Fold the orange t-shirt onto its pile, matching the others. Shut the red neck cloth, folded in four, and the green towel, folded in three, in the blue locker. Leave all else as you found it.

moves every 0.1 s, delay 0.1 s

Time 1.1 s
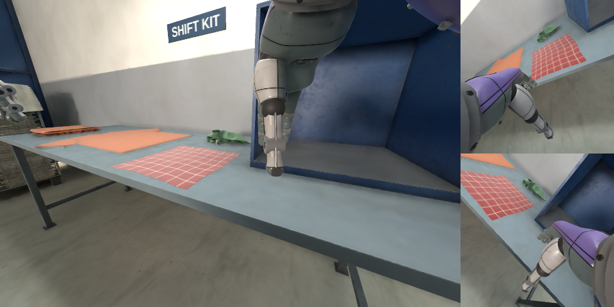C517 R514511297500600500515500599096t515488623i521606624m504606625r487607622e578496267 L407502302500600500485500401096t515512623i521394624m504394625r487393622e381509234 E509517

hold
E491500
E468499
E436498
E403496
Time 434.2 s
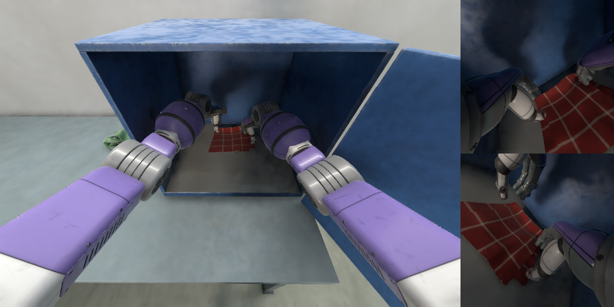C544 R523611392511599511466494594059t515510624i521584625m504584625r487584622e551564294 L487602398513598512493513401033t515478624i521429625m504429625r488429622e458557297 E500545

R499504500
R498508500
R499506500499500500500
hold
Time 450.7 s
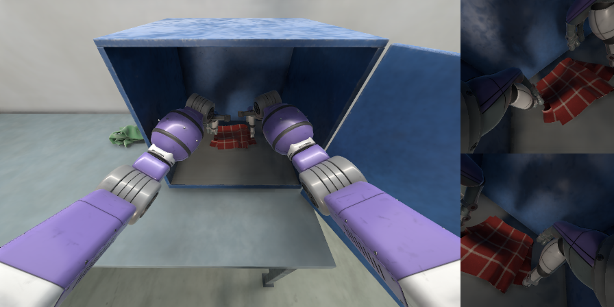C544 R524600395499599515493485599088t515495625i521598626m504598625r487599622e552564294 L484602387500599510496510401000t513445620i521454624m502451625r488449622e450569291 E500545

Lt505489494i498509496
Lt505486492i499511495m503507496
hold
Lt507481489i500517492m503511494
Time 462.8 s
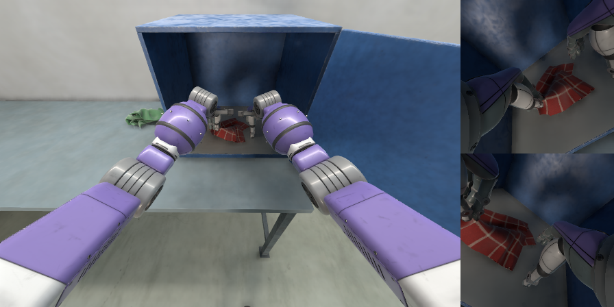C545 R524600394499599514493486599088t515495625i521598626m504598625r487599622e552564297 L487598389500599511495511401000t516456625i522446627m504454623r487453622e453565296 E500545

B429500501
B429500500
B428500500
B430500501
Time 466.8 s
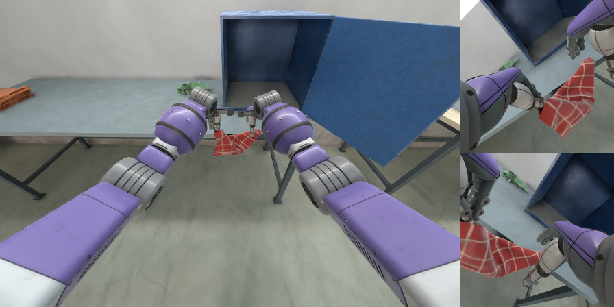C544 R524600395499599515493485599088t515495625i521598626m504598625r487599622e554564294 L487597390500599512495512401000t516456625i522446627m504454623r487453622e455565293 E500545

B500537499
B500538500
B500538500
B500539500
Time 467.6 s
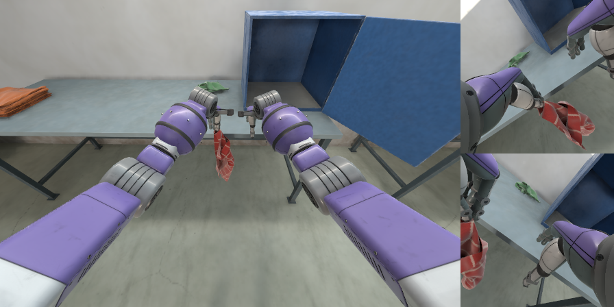C544 R524600395499599515493485599088t515495625i521598626m504598625r487599622e555564294 L487597390500599512495512401000t516456625i522446627m504454623r487453622e455565293 E500545

B500541500
B500541500
B500541500
B500540500
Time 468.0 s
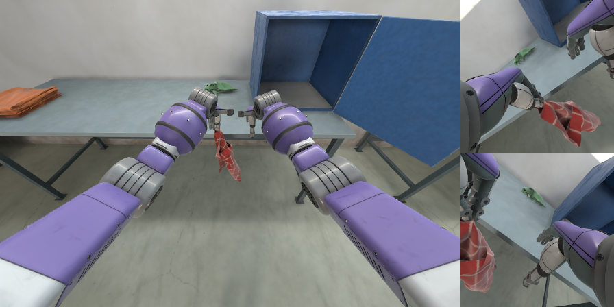C544 R525600395499599515493485599088t515495625i521598626m504598625r487599622e555564294 L487597390500599512495512401000t516456625i522446627m504454623r487453622e455565293 E500545

B500541499
B500541499
B500541500
B500540500
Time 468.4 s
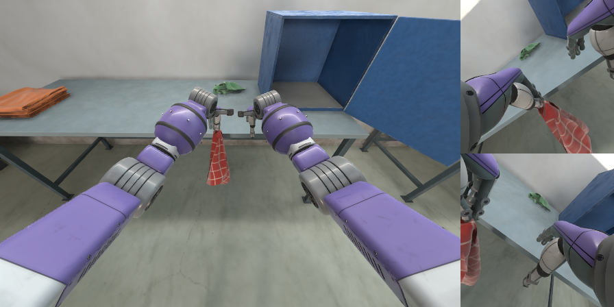C544 R524600395499599515493485599088t515495625i521598626m504598625r487599622e555564294 L487597390500599512495512401000t516456625i522446627m504454623r487453622e455565293 E500545

B500539500
B500537500
B500537500
B500537500
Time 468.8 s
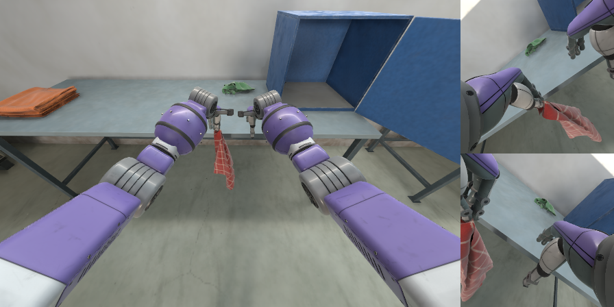C544 R524600395499599515493485599088t515495625i521598626m504598625r487599622e554564294 L487597390500599512495512401000t516456625i522446627m504454623r487453622e455565293 E500545

B500537500
B500536500
B500534500
B500533500
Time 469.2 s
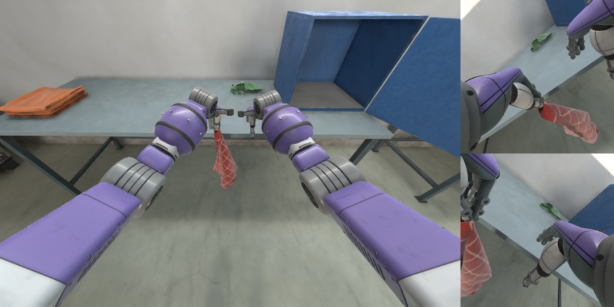C544 R525600395500599515493485599088t515495625i521598626m504598625r487599622e555564294 L487597390500599512495512401000t516456625i522446627m504454623r487453622e455565293 E500545

B500532500
B500530500
B500529500
B500528500
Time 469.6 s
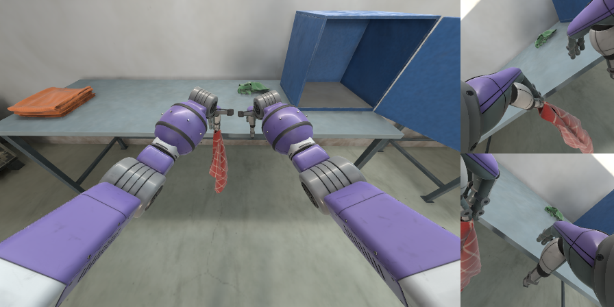C544 R524600395499599515493485599088t515495625i521598626m504598625r487599622e554564294 L487597390500599512495512401000t516456625i522446627m504454623r487453622e455565293 E500545

B500527500
B500524500
B500523499
B500521499
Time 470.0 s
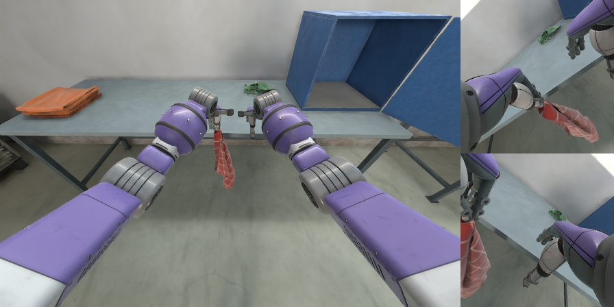C544 R525600395500599515493485599088t515495625i521598626m504598625r487599622e554564294 L487597390500599512495512401000t516456625i522446627m504454623r487453622e455565293 E500545

B500519500
B500518501
B500517500
B500515500
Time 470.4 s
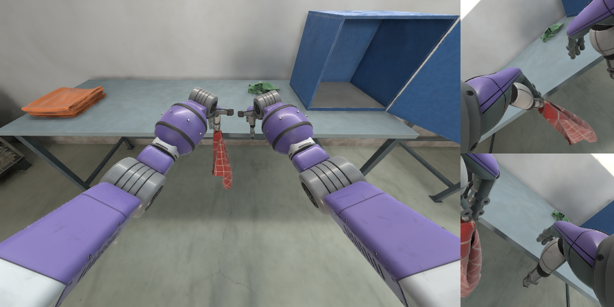C544 R524600395499599515493485599088t515495625i521598626m504598625r487599622e553564294 L487597390500599512495512401000t516456625i522446627m504454623r487453622e454565293 E500545

B500512500
B500510500
B500509500
B500507500
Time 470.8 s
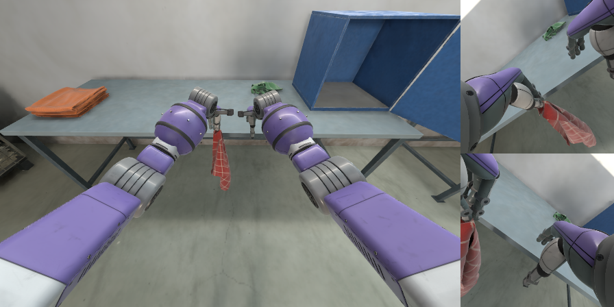C544 R524600395499599515493485599088t515495625i521598626m504598625r487599622e553564294 L487597390500599512495512401000t516456625i522446627m504454623r487453622e454565293 E500545

B500505500
B500503500
hold
hold
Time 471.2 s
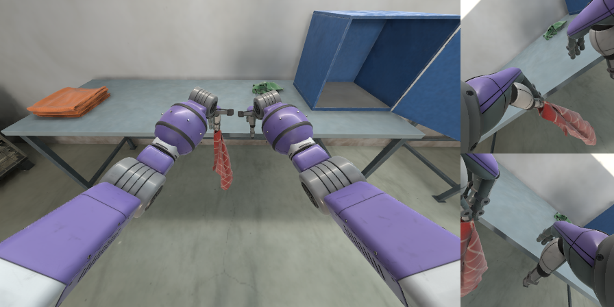C544 R524600395499599515493485599088t515495625i521598626m504598625r487599622e553564294 L487597390500599512495512401000t516456625i522446627m504454623r487453622e453565293 E500545

hold
hold
hold
hold
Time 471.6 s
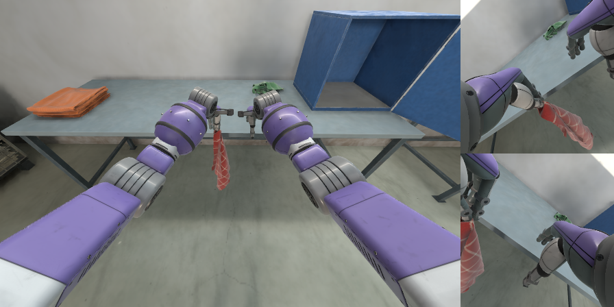C544 R524600395499599515493485599088t515495625i521598626m504598625r487599622e552564294 L487597390500599512495512401000t516456625i522446627m504454623r487453622e453565293 E500545

hold
hold
hold
hold
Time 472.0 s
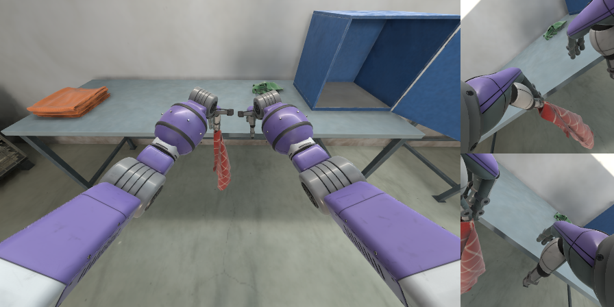C544 R524600395499599515493485599088t515495625i521598626m504598625r487599622e552564294 L487597390500599512495512401000t516456625i522446627m504454623r487453622e453565293 E500545

hold
hold
hold
hold
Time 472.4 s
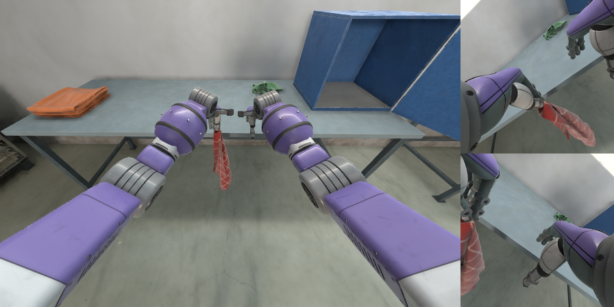C544 R524600395499599515493485599088t515495625i521598626m504598625r487599622e552564294 L487597390500599512495512401000t516456625i522446627m504454623r487453622e453565293 E500545

hold
hold
hold
hold
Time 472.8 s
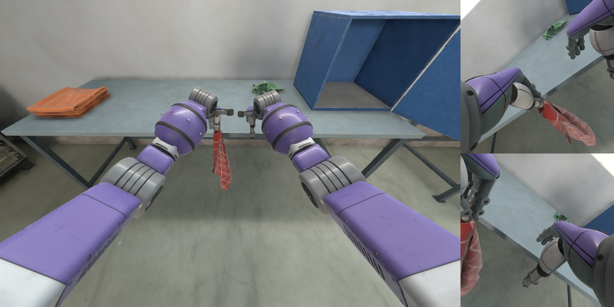C544 R524600395499599515493485599088t515495625i521598626m504598625r487599622e552564294 L487597390500599512495512401000t516456625i522446627m504454623r487453622e453565293 E500545

hold
hold
hold
hold
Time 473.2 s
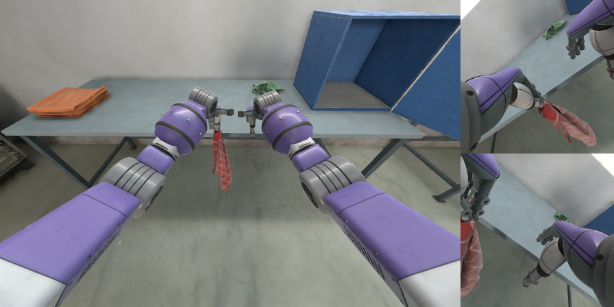C544 R524600395499599515493485599088t515495625i521598626m504598625r487599622e552564294 L487597390500599512495512401000t516456625i522446627m504454623r487453622e453565293 E500545

hold
hold
hold
hold
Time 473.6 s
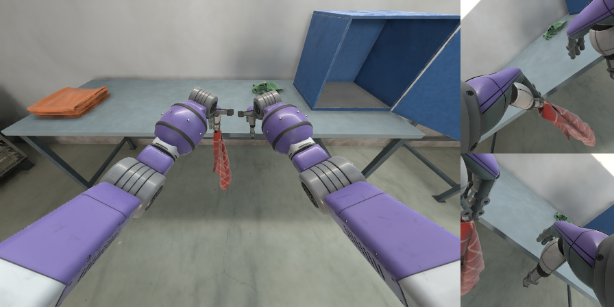C544 R524600395499599515493485599088t515495625i521598626m504598625r487599622e552564294 L487597390500599512495512401000t516456625i522446627m504454623r487453622e453565293 E500545

hold
hold
hold
hold
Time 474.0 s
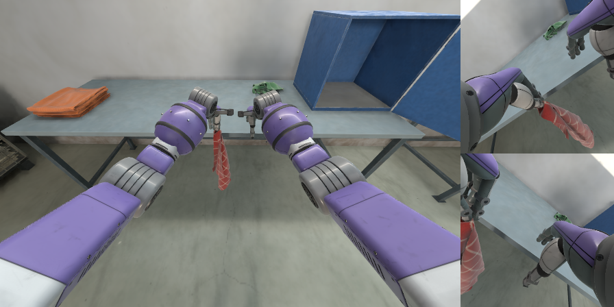C544 R524600395499599515493485599088t515495625i521598626m504598625r487599622e552564294 L487597390500599512495512401000t516456625i522446627m504454623r487453622e453565293 E500545

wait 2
Re505497501
Re511492503
Re514489504
Re514488504
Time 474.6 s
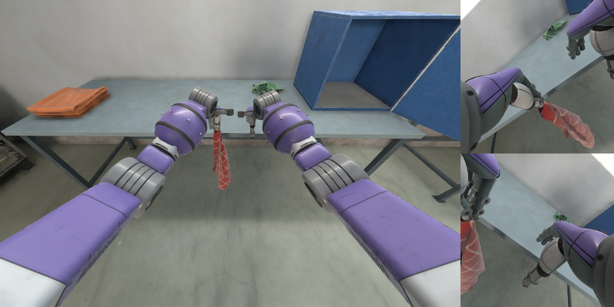C544 R524600395500599515493485599088t515495625i521598626m504598625r487599622e555563294 L487597390500599512495512401000t516456625i522446627m504454623r487453622e453565293 E500545

R500500500e513488504
Re512486505
Re510486504
Re509485504
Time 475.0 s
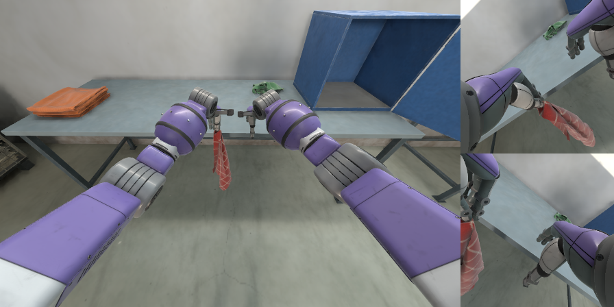C544 R524600395500599515493485599088t515495625i521598626m504598625r487599622e560557296 L487597389500599512495512401000t516456625i522446627m504454623r487453622e453565293 E500545

Re508484504
Re507483504
R501499496500500502500t500504500i500496500m500495500r500495500 L500497499
R505499490501502505500t500509500i500490500m500489500r500490500e522499495 L500493497
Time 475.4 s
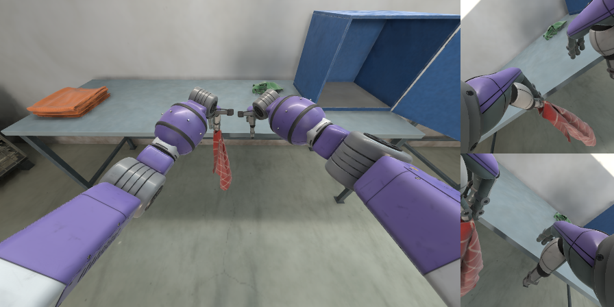C544 R524600395500599515493485599088t515495625i521598626m504598625r487599622e563551298 L487597390500599512495512401000t516456625i522446627m504454623r487453622e453565293 E500545

R508500482502503508500t500510500i500490500m500488500r500489500 L500488494
R511499476503504512500t500509500i500491500m500488500r500489500 L501482492
R512500472503505515500t500509500i500490500m500488500r500488500 L501480491
R511500472503506515500t500509500i500490500m500488500r500488500 L500479491501500500500
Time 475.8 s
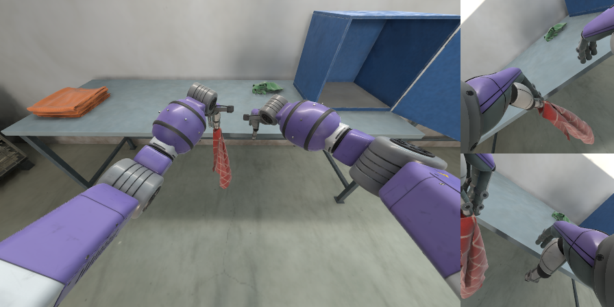C544 R527600388489598518499482598066t515505625i521587626m504586625r487587622e577553293 L487592387500599512495512401000t516456625i522446627m504454623r487453622e452566293 E500545

R511500472504506515500t500508500i500490500m500488500r500488500 L499478491
R509499473504506515500t500508500i500489500m500495500r500495500 L500478492
R508500475503505515500t500509500i500493500m500496500r500495500e526511475 L501478492
R508501477503505515500t500502499i500496499m500497499e523510475 L501478492
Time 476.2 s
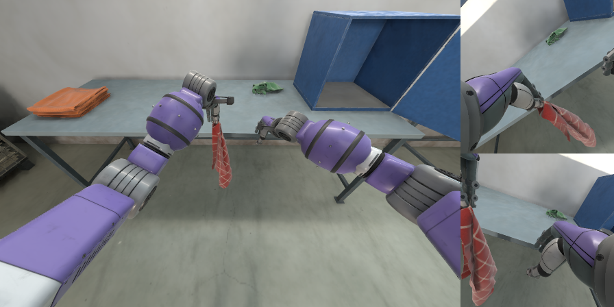C544 R531599376470592526513477597043t515515625i521575626m504572626r487573622e592560282 L487583384500599513495513401000t516456625i522446627m504454623r487453622e450565293 E500545

R507502479504505515500t501516496i500489497m500493498e519512475 L500478492500500500500
R506501481504506514500t500504500i500499500m500499500 L500478492
R504501483503506514500t501510498i500495499m500499500 L501479492500500500500e495493504
R503501484503505515500t499496501i500505501m500503501 L501478492e491489505
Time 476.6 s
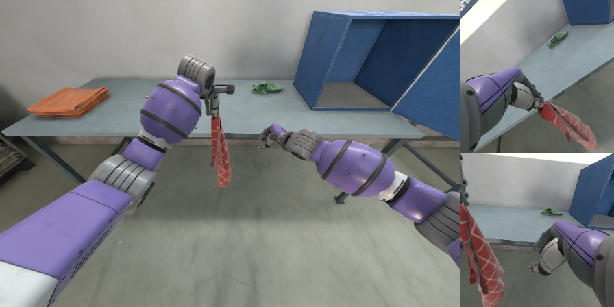C544 R533599367453582534526476594024t516527623i521565624m504567624r487571622e601565271 L487574380500599513495513401000t516456625i522446627m504454623r487453622e449563294 E500545

R501502486504505515500 L500478492501500500500e491488504
R498502488504505515500 L501476492e492488504
R494504487504506514500 L501478492501500499500e491487504
R491504486504506514500 L501478493e490485505
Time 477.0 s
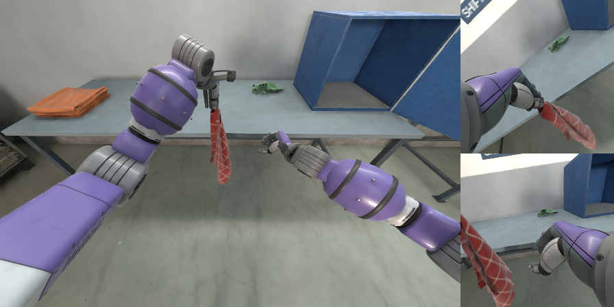C544 R533599361439567542538479590030t515524624i521569625m504570625r487571622e603572262 L487564376500599515495515401000t516456625i522446627m504454623r487453622e445559295 E500545

R487502486504506515500 L500477493501500500500e489482505
R483504485504505515500 L501478492501500500500e492484504
R480503484504506514500 L501476493502500500500
R477504483504506514500 L501478493
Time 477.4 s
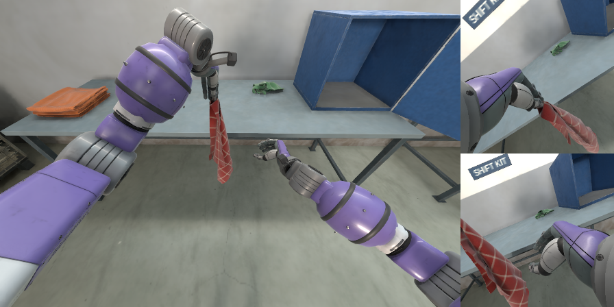C544 R528600355430550551550483585031t515524624i521570625m504570625r487571622e598584253 L488554373501599517495517402000t516456625i522446627m504454623r487453622e441552297 E500545

R475505483504506515500 L501477493501500500500
R473504484504506515500 L501477493
R470505484504506515500e453528471 L501477493501500500500
R469505484504506514500 L501477493502500500500
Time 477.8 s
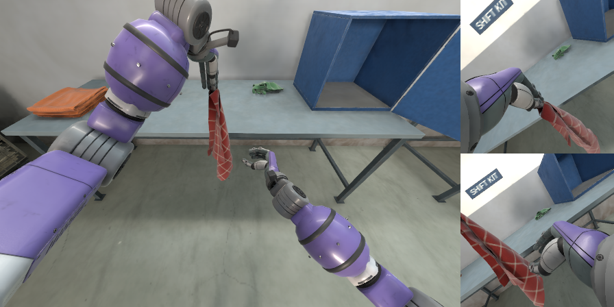C544 R517601348426531559560491579031t515524624i521570625m504570625r487571622e583598241 L488544370501598518495518402000t516456625i522446627m504454623r487453622e441547299 E500545

R470505486504505513500e450519472 L501479494
R476503490503504510500e460511480 L500483495
R485502494502503507500e474505487 L500490497
Re488502493
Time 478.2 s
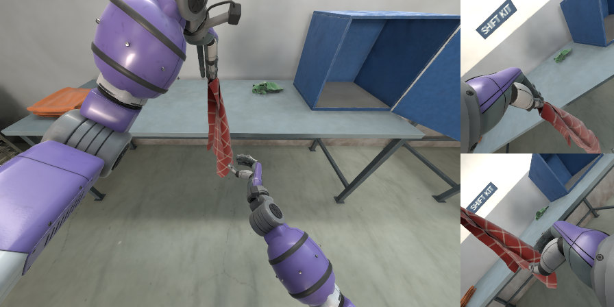C544 R505602342426514566567499574031t515524624i521570625m504570625r487571622e563606230 L489535368501598520495520402000t516456625i522446627m504454623r487453622e442542300 E500545

R499501499
hold
L500500500501500500500
hold
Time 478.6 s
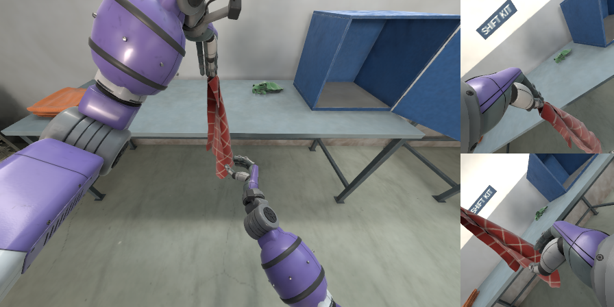C544 R503602342427512567568500574031t515524624i521570625m504570625r487571622e560606228 L489534367501598520495520402000t516456625i522446627m504454623r487453622e442542300 E500545

hold
hold
hold
hold
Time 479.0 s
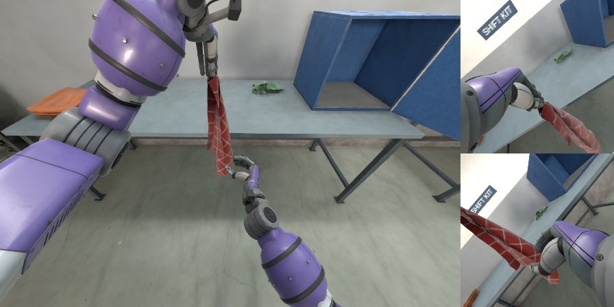C544 R503602342427512567568500574031t515524624i521570625m504570625r487571622e560606228 L489534367501598521495521402000t516456625i522446627m504454623r487453622e442542300 E500545

R497500504
R494501509
R491501513
R488501516
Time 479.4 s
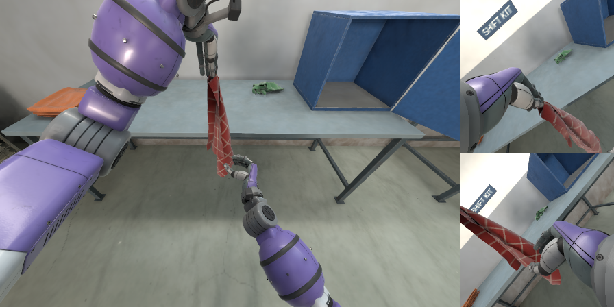C544 R502602343427512567568500574031t515524624i521570625m504570625r487571622e558606230 L489534367501598521495521402000t516456625i522446627m504454623r487453622e442542300 E500545

R487501516
R486501516
R485502515
R485503514
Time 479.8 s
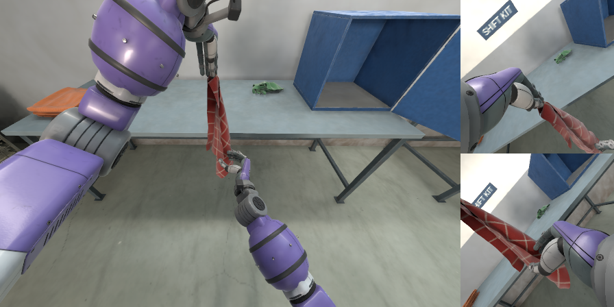C544 R497603350427512567568500574031t515524624i521570625m504570625r487571622e552606236 L489534367501598521495521402000t516456625i522446627m504454623r487453622e442542300 E500545

R488502511
R491502508
R495501504
hold
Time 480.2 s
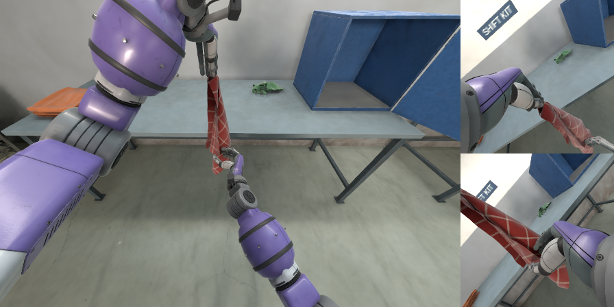C544 R491604355427512567568500574031t515524624i521570625m504570625r487571622e545605240 L489534367501598521495521402000t516456625i522446627m504454623r487453622e442542300 E500545

hold
hold
hold
hold
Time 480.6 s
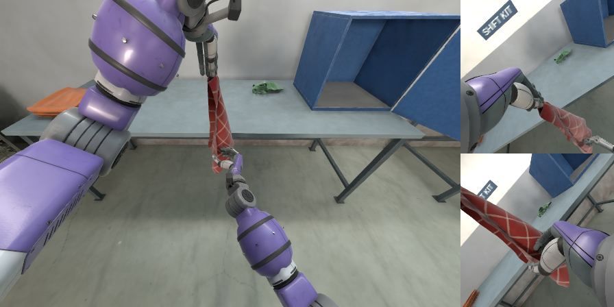C544 R491604356427512567568500574031t515524624i521570625m504570625r487571622e545605240 L489534367501598521495521402000t516456625i522446627m504454623r487453622e442542300 E500545

hold
R500501499
hold
R500500500
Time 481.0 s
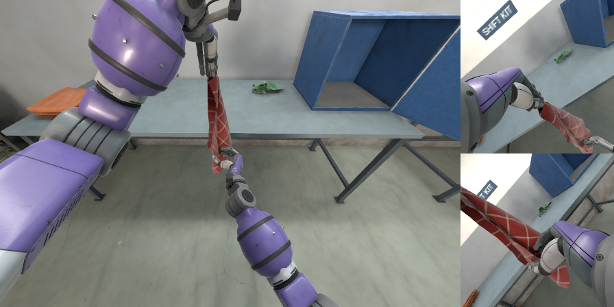C544 R491604355427512567568500574031t515524624i521570625m504570625r487571622e545605240 L489534367501598521495521402000t516456625i522446627m504454623r487453622e442542300 E500545

hold
hold
hold
hold
hold
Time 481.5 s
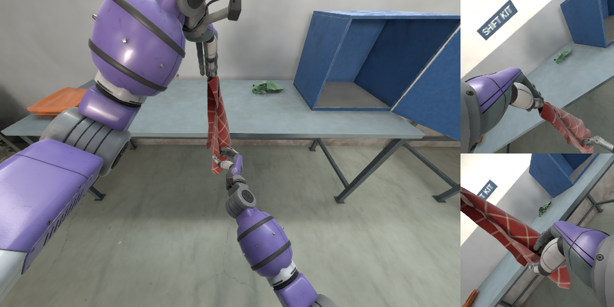C544 R491604355427512567568500574031t515524624i521570625m504570625r487571622e545605240 L489534367501598521495521402000t516456625i522446627m504454623r487453622e442542300 E500545

hold
hold
hold
hold
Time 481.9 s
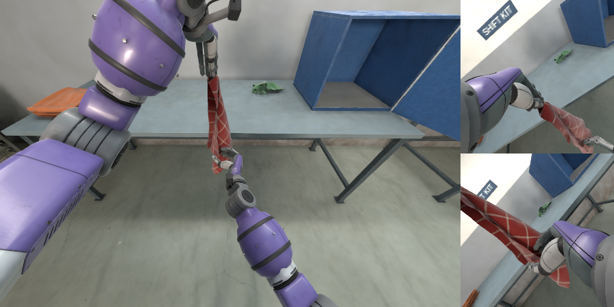C544 R491604355427512567568500574031t515524624i521570625m504570625r487571622e545605240 L489534367501598521495521402000t516456625i522446627m504454623r487453622e442542300 E500545

hold
hold
hold
R498501502t500502500i500498500m500498500r500497500e502499504
R496501504t500505500i500496500m500495500r500494500e500499506
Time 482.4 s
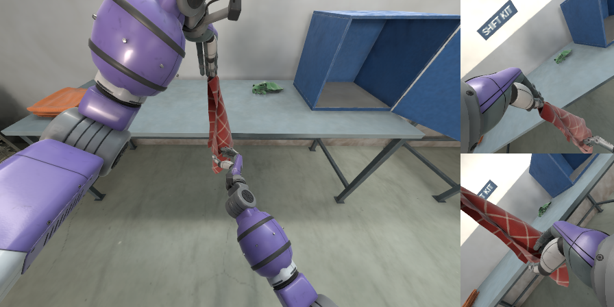C544 R491604355427512567568500574031t515524624i521570625m504570625r487571622e545605240 L489534367501598521495521402000t516456625i522446627m504454623r487453622e442542300 E500545

R495502505i500496500e498499506
R495502504i500496500m500495500r500495500e499499506
Rt500503500i500496500e500499504
Ri500498500m500499500r500495500
